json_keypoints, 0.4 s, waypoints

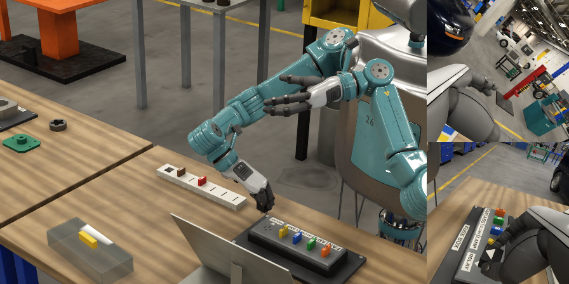R 453 -93 118, -43 -1 -90, -3 100 1, 11, tips 16 28 124, 16 64 125, 6 45 63. L 476 -43 442, 51 -85 -10, -84 -52 15, 96, tips 15 12 123, 21 -106 124, 4 -106 125. Base. Camera 1403 937 1035, -54 -70 -47, -79 61 0
{"right": {"points": [504.6, -92.7, 226.9, 453.9, -109.0, 118.2, 452.9, -77.7, 118.5], "thumb": [15.6, 28.1, 123.9], "index": [16.5, 64.3, 125.1], "middle": [6.3, 44.6, 62.8]}, "left": {"points": [414.2, 59.5, 454.3, 426.9, -73.2, 450.7, 524.4, -12.6, 433.7], "thumb": [15.1, 11.9, 123.1], "index": [21.2, -105.6, 124.3], "middle": [4.1, -106.1, 125.3]}, "base": [0.0, 0.0, 0.000]}

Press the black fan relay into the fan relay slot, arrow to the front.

{"right": {"points": [503.5, -63.4, 200.2, 455.8, -84.4, 91.6, 451.2, -64.9, 91.7], "thumb": [20.2, 60.2, 110.8], "index": [20.4, 33.3, 111.1], "middle": [6.3, 44.7, 62.9]}, "left": {"points": [414.2, 59.6, 454.2, 426.7, -73.0, 450.6, 524.3, -12.6, 433.7]}, "base": [-0.1, -0.5, 0.000]}
